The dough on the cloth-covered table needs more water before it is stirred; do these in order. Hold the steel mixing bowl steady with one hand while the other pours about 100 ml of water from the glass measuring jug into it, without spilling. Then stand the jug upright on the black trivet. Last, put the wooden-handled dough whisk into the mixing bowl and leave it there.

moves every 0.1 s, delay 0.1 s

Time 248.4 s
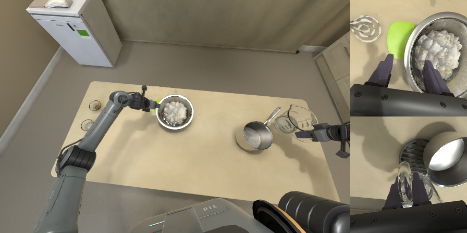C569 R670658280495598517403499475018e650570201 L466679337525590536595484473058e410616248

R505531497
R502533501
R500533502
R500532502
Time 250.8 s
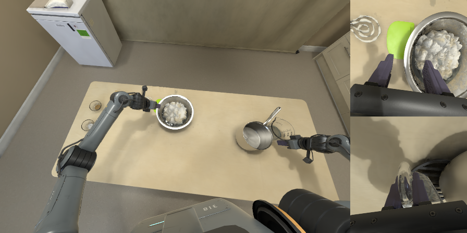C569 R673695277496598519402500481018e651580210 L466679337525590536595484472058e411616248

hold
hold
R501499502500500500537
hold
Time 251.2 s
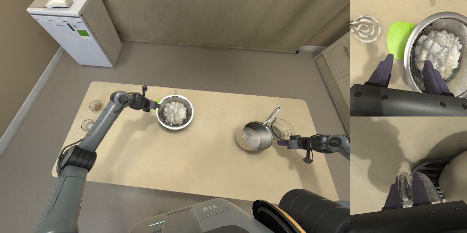C569 R673695277496598519402500481018e651580210 L466679337525590536595484473058e411616248

hold
L500500500
hold
hold
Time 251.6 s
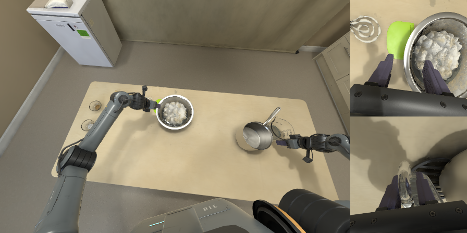C569 R673695277496598519402500481038e651580210 L466680337525590536595484473058e410616248

hold
hold
hold
hold
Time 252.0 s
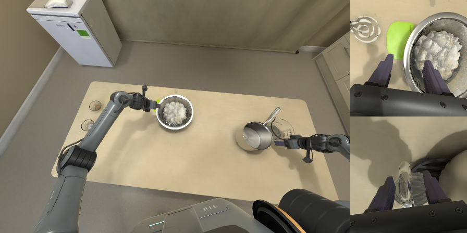C569 R673695277496598519402500481055e651580210 L467679337525590536595484473058e411616248

hold
hold
R500498499
R500492498
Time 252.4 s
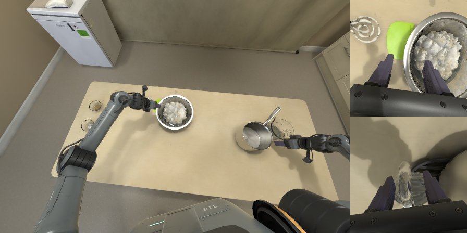C569 R673695277496598519402500481055e651580210 L467679337525590536595484472058e411616248

R501482496
R502468493
R502458491e496489473
R502456491
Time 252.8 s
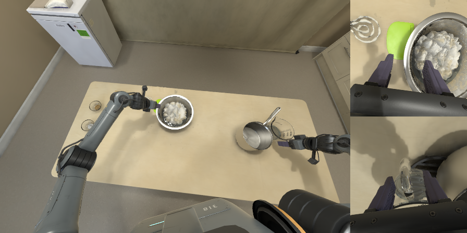C569 R673686275496598520402500481055e650577205 L466679337525590536595484472058e411616248

R502461492
R501472495
R500484497
R500493499
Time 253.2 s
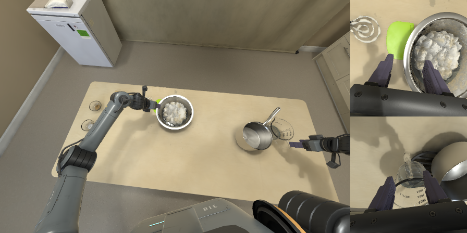C569 R674671272496598520402500481055e649573196 L467680337525590536595484472058e411616248

hold
hold
hold
hold
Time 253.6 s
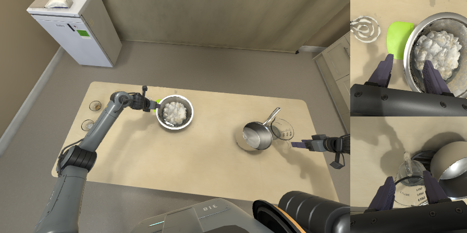C569 R674668271496598519402500481055e649572196 L467680337525590536595484473058e411616248

hold
R499500500
hold
hold
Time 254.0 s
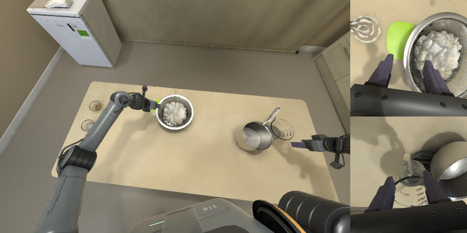C569 R674668272496598519402500481055e649572196 L467680337525590536595484472058e411616248

hold
hold
hold
hold
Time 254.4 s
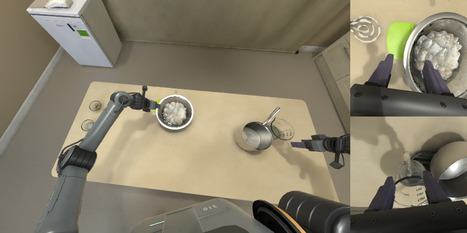C569 R674668271496598519402500481055e649572196 L467680337525590536595484472058e411616248

hold
B500503497
B501511487
R499501499 B502523474
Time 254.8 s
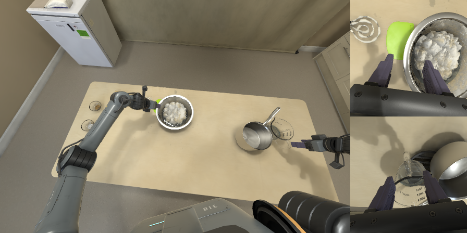C569 R674668272496598519402500481055e649572196 L467680338525590536595484473058e410616248

B503534460
B504544449
B506552440
B507557433
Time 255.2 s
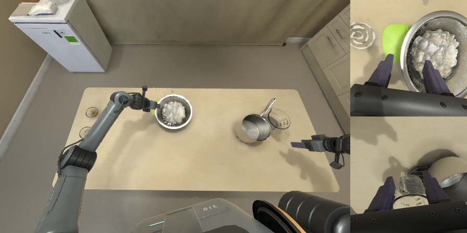C569 R674668271496598519402500481055e649572196 L467680337525590536595484473058e410616248

B507560429
B507562427
B508561429
B507557432
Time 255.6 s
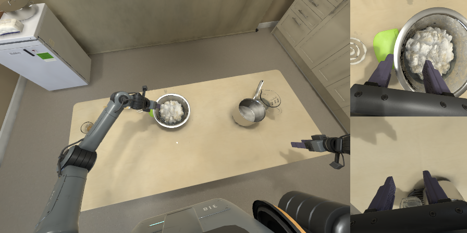C569 R674668271496598519402500481055e649572196 L467680337525590536595484473058e411616249

B506551439
B505544448
B504535459
B502524471
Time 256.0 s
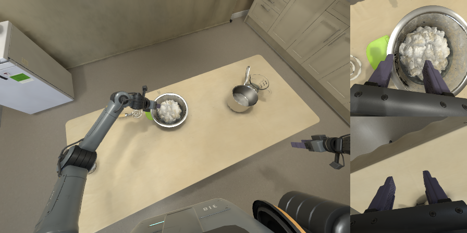C569 R674669271496598519402500481055e649572195 L466680337525590536595484472058e411616249

B501513485
hold
hold
hold
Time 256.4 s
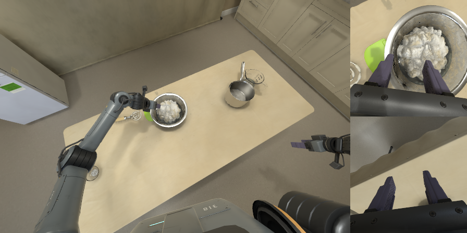C569 R674669271496598520402500481055e649572195 L466680337525590536595484472058e411616249

hold
hold
hold
hold
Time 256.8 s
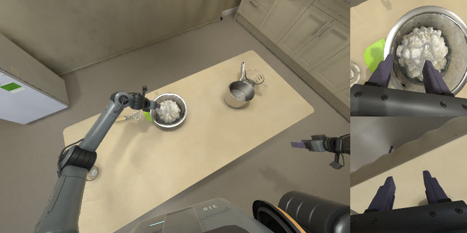C569 R674669271496598519402500481055e649572196 L467680337525590536595484472058e411616248

L499500500500500500484
L495501499500502501500
L490501497501504501500
L480502495502508502500
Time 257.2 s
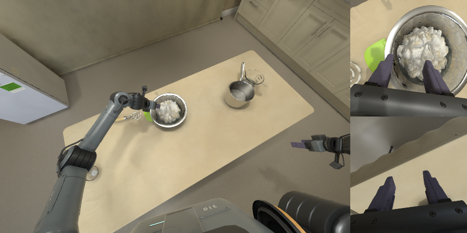C569 R674668271496598519402500481055e649572196 L466680337525590536595485471054e410616248

L470504492502512504500
L462504491503514505500
L459504491503516505500
L457505490503517505500
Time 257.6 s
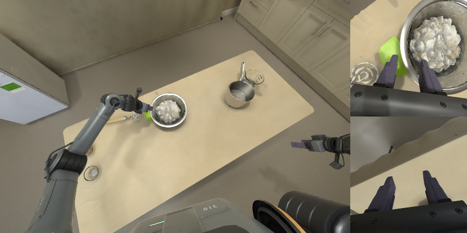C569 R674668271496598519402500481055e649572195 L454681334526590535589491456042e402614244

L457505490504517505500
L457506489504516505500
L457505489503516505500
L457505490503517505500
